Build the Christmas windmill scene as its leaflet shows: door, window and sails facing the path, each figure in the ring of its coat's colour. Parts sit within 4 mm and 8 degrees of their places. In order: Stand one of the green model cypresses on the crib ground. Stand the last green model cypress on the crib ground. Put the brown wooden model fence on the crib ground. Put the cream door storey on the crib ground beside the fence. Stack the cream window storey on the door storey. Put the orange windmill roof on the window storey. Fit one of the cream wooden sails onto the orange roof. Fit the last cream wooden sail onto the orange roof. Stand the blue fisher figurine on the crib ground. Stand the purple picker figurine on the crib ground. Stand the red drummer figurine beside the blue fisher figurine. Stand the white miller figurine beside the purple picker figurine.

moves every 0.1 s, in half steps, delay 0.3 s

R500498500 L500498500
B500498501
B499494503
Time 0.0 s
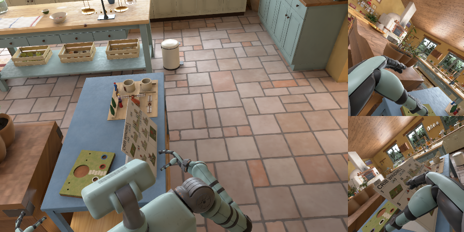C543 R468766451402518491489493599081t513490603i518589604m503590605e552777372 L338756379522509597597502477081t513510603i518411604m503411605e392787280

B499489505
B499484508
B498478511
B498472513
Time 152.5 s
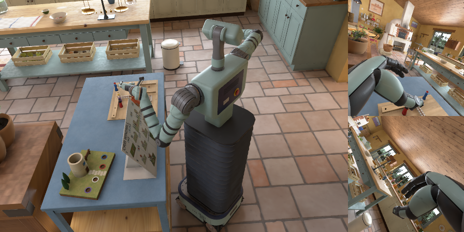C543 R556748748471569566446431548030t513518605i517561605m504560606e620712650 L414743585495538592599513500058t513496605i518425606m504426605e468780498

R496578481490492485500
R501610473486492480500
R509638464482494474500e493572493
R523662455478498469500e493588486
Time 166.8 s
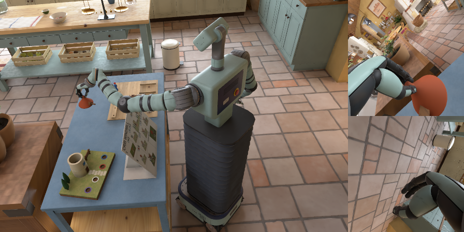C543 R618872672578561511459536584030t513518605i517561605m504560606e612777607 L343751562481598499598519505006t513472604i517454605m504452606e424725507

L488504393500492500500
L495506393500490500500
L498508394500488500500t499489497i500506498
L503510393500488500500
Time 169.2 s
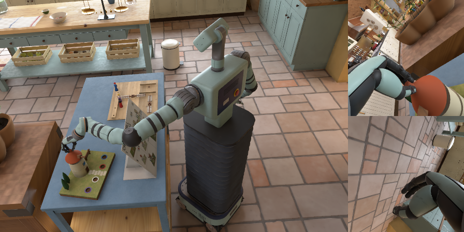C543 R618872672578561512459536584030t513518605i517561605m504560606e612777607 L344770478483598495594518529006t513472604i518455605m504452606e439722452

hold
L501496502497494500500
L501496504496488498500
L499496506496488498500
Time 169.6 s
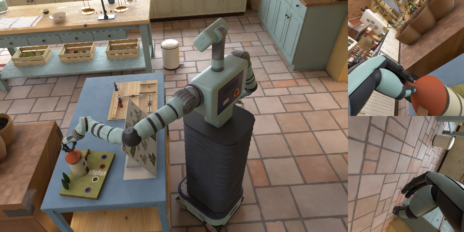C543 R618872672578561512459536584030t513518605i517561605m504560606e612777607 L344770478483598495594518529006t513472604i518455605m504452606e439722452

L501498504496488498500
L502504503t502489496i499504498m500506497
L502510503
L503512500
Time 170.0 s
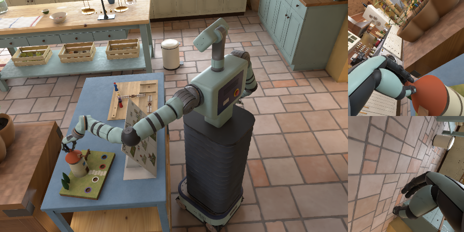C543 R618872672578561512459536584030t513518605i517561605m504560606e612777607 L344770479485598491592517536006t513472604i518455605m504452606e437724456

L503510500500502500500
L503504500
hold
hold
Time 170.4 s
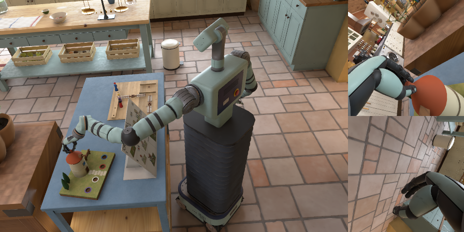C543 R618872672578561512459536584030t513518605i517561605m504560606e612777607 L344773479486598490591517538006t514472604i518454605m504453605e437726456

L503494500500504500500t499490497
L503494500500508500500
L504494499501512502500
L504494499501514502500
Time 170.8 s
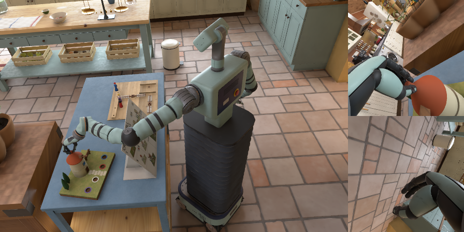C543 R618872672578561512459536584030t513518605i517561605m504560606e612777607 L344774479486598490591517537006t514472604i518454605m504453605e437726456

L503494500500512500500
L504494502502510499500
hold
L503494500
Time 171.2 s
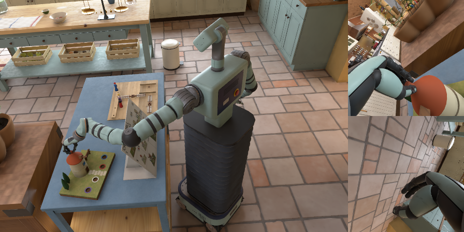C543 R618872672578561512459536584030t513518605i517561605m504560606e612777607 L344774479485598492594517529006t514472604i518454605m504453605e438725454

hold
hold
L503496500t500495499i500502499m500503499
Lt500499500i500501500m500501500
Lt500501500i500499500m500499500
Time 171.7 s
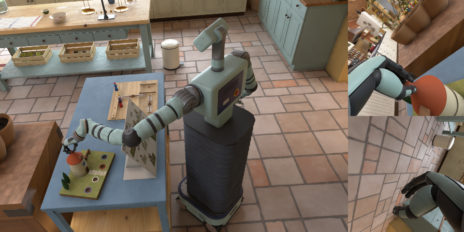C543 R618872672578561512459536584030t513518605i517561605m504560606e612777607 L344774479485599493595517525008t514473605i518453605m503452606e439724453

Lt500502500i500498500m500498500
Lt500502500i500498500m500497500
Lt500503500i500497500m500497500
Lt500508500i500489500m500490500
Lt499510500i500486500m500488500
Lt499507500
hold
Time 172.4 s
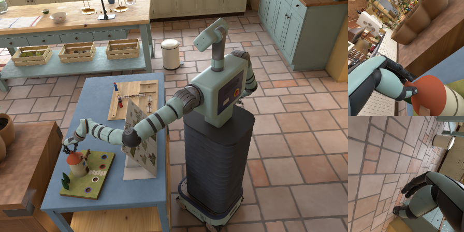C543 R618872672578561512459536584030t513518605i517561605m504560606e612777607 L344774479485599493595517525016t514477605i518449605m503448606e439724454

hold
hold
hold
hold
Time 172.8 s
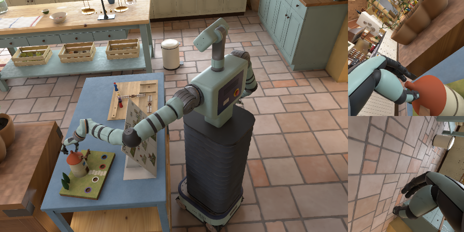C543 R618872672578561511459536584030t513518605i517561605m504560606e612777607 L344774479485599493595517525034t513484605i518437605m503438606e439724454

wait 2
L502478499
L502460503t500501500
L506454523498500501500
L510454545500502503500i500499500m500499500
L516466567500504503500
L522482580498504504500
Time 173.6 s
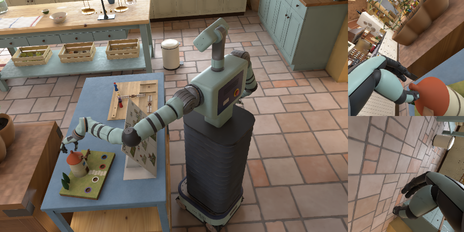C543 R618872672578561512459536584030t513518605i517561605m504560606e612777607 L344770479485599493595517525034t513484605i518437605m503438606e439722453

L520490567498502504500
L512496545500502503500
L508498521
hold
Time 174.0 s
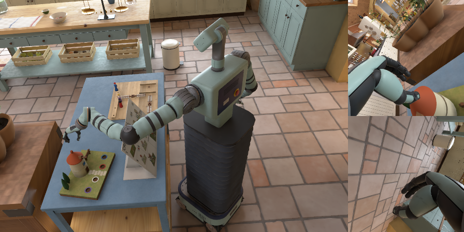C543 R618872672578561511459536584030t513518605i517561605m504560606e612777607 L348763495481598492595520523035t513485605i518437605m503437606e436723457

hold
L502496499
B500499499
B502491499
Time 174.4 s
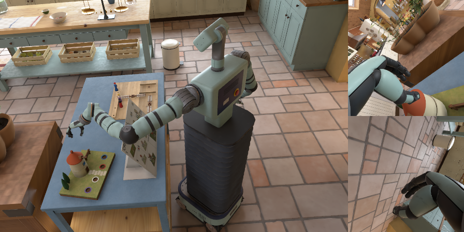C543 R618872672578561511459536584030t513518605i517561605m504560606e612777607 L349763499481598492595521522035t513485605i518436605m503437606e436724458

B504478499
B507464498
B509453497
B510448497
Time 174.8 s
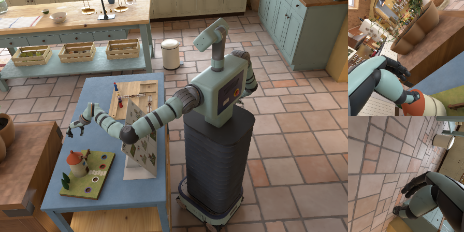C543 R619871673579561512460536584030t513518605i517561605m504560606e614777611 L350764501481598493595520522035t513485605i518436605m503437606e438724462

B509448497
B508454498
R497492492502500499500 B507465498
B504479499
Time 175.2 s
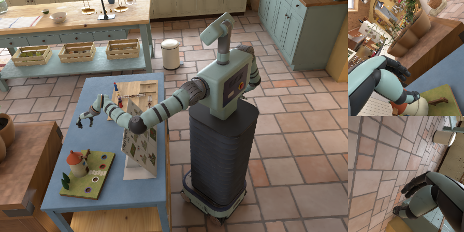C543 R631872690578561511460537584030t513518605i517561605m504560606e623777625 L360763520480598492595521521035t513485605i518436605m503437606e446723477

hold
hold
hold
hold
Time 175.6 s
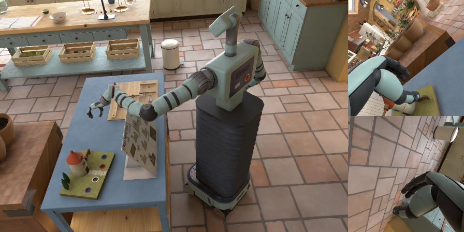C543 R640873703578561510461537584030t513518605i517561605m504560606e633777637 L369762535480598492596521521035t513485605i518436605m503437606e454724491

hold
L512490523
L517492540t500501500
L522498558500502503500
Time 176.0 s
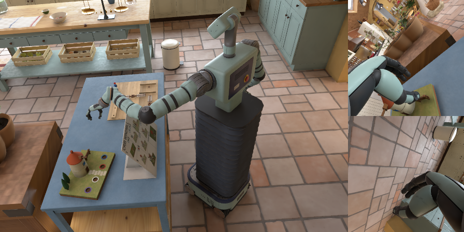C543 R639871702579561511461536585030t513518605i517561605m504560606e632777638 L368764533481598493596520521035t513485605i518436605m503437606e455724491

L530502575i500499500m500499499
L538506583500504503500
L544508591501506504500m500499500
L548512593501506504500
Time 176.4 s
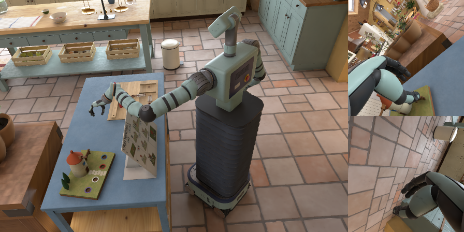C543 R640872703579561510461536584030t513518605i517561605m504560606e632777638 L372763544479598492596522520036t513485605i518436605m503437606e452728496

L550514590501506504500t500501500
L552518586500506503500
L554520584501506502500e496532552
L554522582502508499500
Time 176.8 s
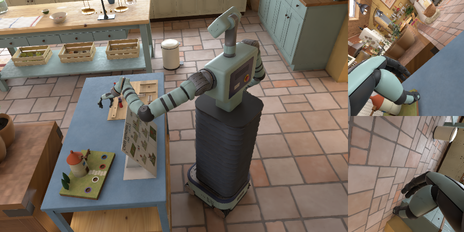C543 R640872703579561510461536584030t513518605i517561605m504560606e632777638 L381766562476597493595524517037t513485605i518436605m503436605e451734503

L556526580500508497500m500499500
L558528579502506496500
L558530576504506495500
L559534574502506493500e511528556
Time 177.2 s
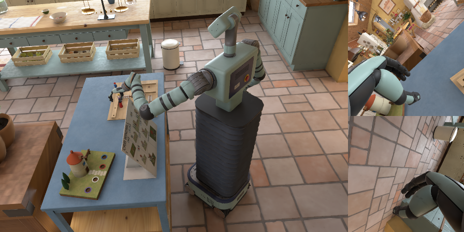C543 R640872703579561510461537584030t513518605i517561605m504560606e632777638 L392771581475597494596526512038t513486605i518436605m503435605e450742515

L562536571501506492500t500501500i500499500e512524558
L562536568502506489500
L563540566503506488500
L563544563502506489500
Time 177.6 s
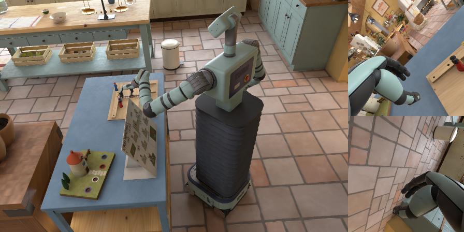C543 R640872703579561510461537584030t513518605i517561605m504560606e632777638 L407779601479598497597521507038t513486605i518436605m503435605e454751532

L564548560502504489500
L561554557503502490500e525518548
L558560549501502492500
L550564538502502493500
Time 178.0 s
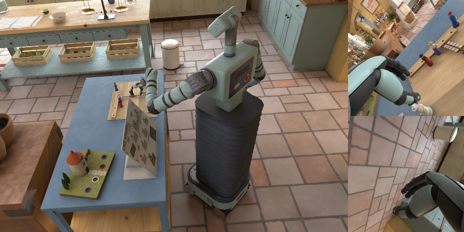C543 R640872703579561510461537584030t513518605i517561605m504560606e632777638 L422790616488599498599512503039t512487605i518435605m503435605e460758544

L539566526502500496500
L522554514
L508538504502500499500
L502518499
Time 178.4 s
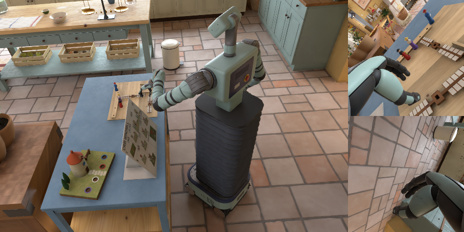C543 R640872703579561510461537584030t513518605i517561605m504560606e633777638 L434804626493600499600507503040t512487605i518435605m503435605e466761553

L500502497
hold
hold
hold
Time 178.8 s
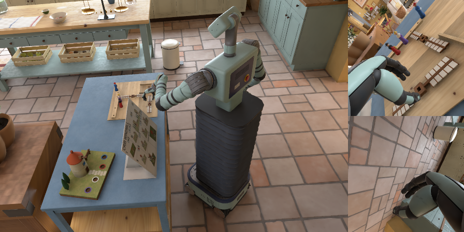C543 R640872703579561510461537584030t513518605i517561605m504560606e633777638 L436812628494600499600506503040t512487605i518435605m503435605e467762554

hold
L498498494
hold
L499498496
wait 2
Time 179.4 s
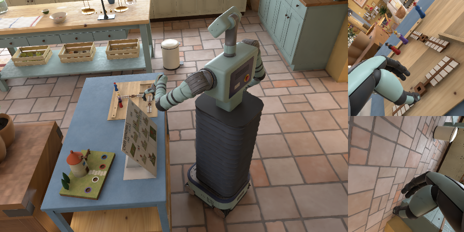C543 R640872703579561510461537584030t513518605i517561605m504560606e632777638 L436812628494600500600506503040t512487605i518435605m503435605e467762554

L498508497
L498520497
L498528497e499496506
L499530498
L500526497
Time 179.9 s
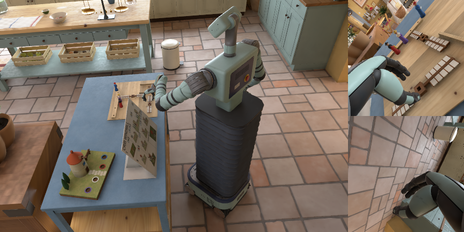C543 R640872703579561510461537584030t513518605i517561605m504560606e632777638 L435813627494600500600506503040t512487605i518435605m503435605e467763554

L500518497
L500508497
hold
hold
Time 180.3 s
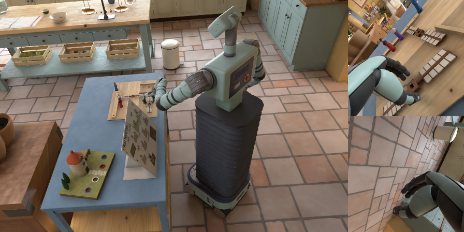C543 R640872703579561510461537584030t513518605i517561605m504560606e632777638 L435821627494600499600506503040t512487605i518435605m503435605e468763555

Lt500497500i500502500m500503500
Lt500495500i500505500m500505500
Lm500505500
Li500505500m500506500
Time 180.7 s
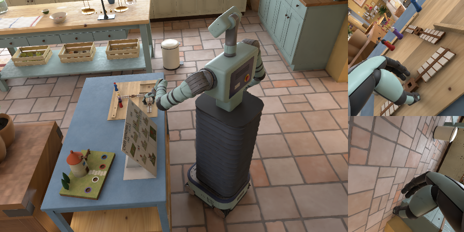C543 R640872703579561510461536584030t513518605i517561605m504560606e632777638 L435821627494600500600506503039t512486604i518435605m503435605e468762555

Lt500495500i500505500m500506500
Lm500506500
Lt500495500i500504500m500506500
Lt500494500i500505500m500506500
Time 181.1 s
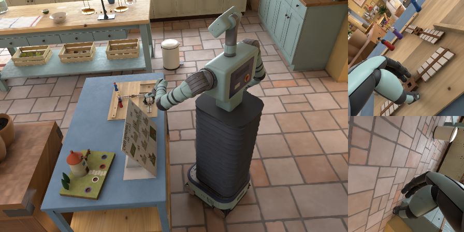C543 R640872703579561510461536584030t513518605i517561605m504560606e632777638 L435821627495600500600505503030t512484605i518441605m503442606e468763555

Lm500506500
Lt500493500i500505500m500506500
Lt500498499i500505500m500501499
Lt501495499i499501500m500502499
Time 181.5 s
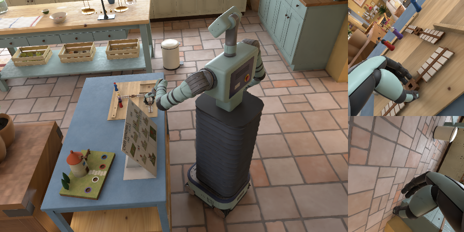C543 R640872703579561510461536584030t513518605i517561605m504560606e632777638 L435821628495600500600505503022t512482605i518446605m503448606e468763555

Lt501490498i499502499m500503498
Lt501486497i499504498m500505498
Lt501484497i500506498
Lm501505498
Lt501486497
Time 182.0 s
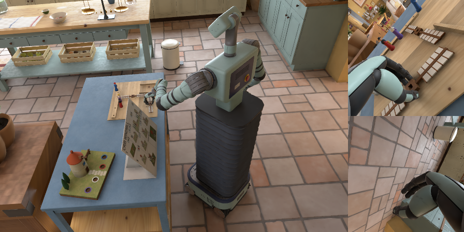C543 R640872703579561510461536584030t513518605i517561605m504560606e632777638 L435821627495600500600505503021t512482605i518448606m503449606e468762555

hold
Lm500506498
L499498498
L499484498
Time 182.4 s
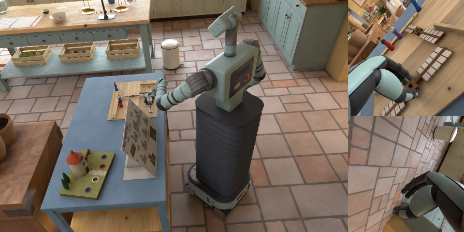C543 R640872703579561510461536584030t513518605i517561605m504560606e632777638 L435821627494600500600506503020t513481605i518448605m504449606e468763555

L496464498499504498500
L481442501495516496500
L463428507490530493500
L453428507487540489500e451448494
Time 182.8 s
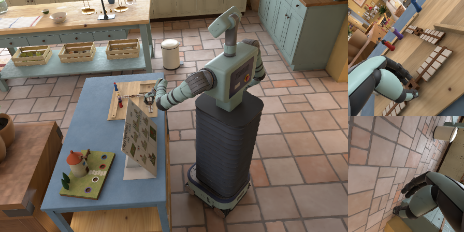C543 R640872703579561510461537584030t513518605i517561605m504560606e632777638 L435819628495600499600505502019t513480605i518448605m503449606e467762554

L449434505487544489500e452444493
L451440504487544492500e461448494
L454444501485544493500
L459448498485544493500
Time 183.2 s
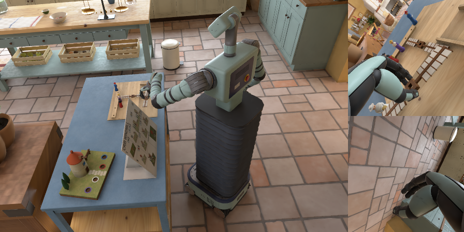C543 R640872703579561510461537584030t513518605i517561605m504560606e632777638 L428806629499600493598500482019t513480605i518448605m503449606e460755553

L462450495484544495500
L465452493483546497500
L467454492484546499500
L469454491483544500500
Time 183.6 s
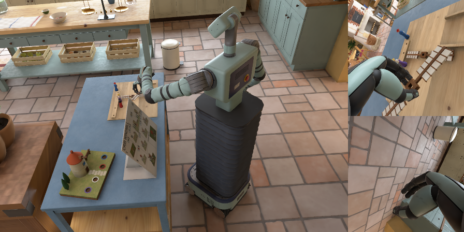C543 R640872703579561510461537584030t513518605i517561605m504560606e633777638 L418794629500598482586491450019t513480605i518448605m503449606e453744552

L470456490483544500500
L471456487482546503500
L473456483482544506500
L476456480483544507500
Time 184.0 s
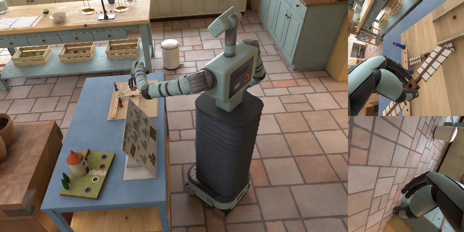C543 R640872703579561510461537584030t513518605i517561605m504560606e633777638 L410784628493595470564481425019t513480605i518448605m503449606e449736553

L476458478483544507500t500487497i499507498
L475458476484544509500
L477460475484544512500
L480460470485544513500
